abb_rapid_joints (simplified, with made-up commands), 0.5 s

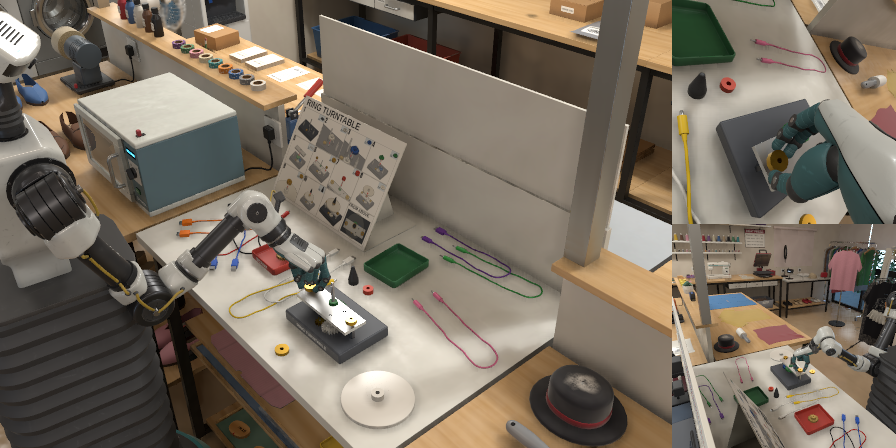R joints 20 -6 106 -32 -95 34, 484 -272 952, 0 0 -100, 71 -71 0, 20, tips 13 27 125, 24 63 126, 5 62 125, -10 40 58, -22 40 52. Torso joints 391. Camera -84 -1423 1955, 41 73 -55, 86 -51 -5
MoveAbsJ [19.7,-6.3,105.6,-31.7,-95.0,34.4], v10, fine, tool0;
g_MoveTo 20.1;
Set_thumb [12.6,27.3,124.7];
Set_index [23.8,62.6,125.6];
Set_middle [5.5,62.1,125.5];
Set_ring [-9.6,39.7,58.1];
Set_little [-21.7,39.7,52.4];
Set_torso [390.5];

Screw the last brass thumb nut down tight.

MoveAbsJ [15.5,8.7,115.2,6.1,-93.1,6.1], v400, fine, tool0;
g_MoveTo 29.6;
Set_thumb [14.9,24.1,124.6];
Set_index [23.8,68.6,125.6];
Set_middle [6.5,69.2,125.3];
Set_ring [-9.6,40.6,63.3];
Set_little [-21.8,40.2,56.9];
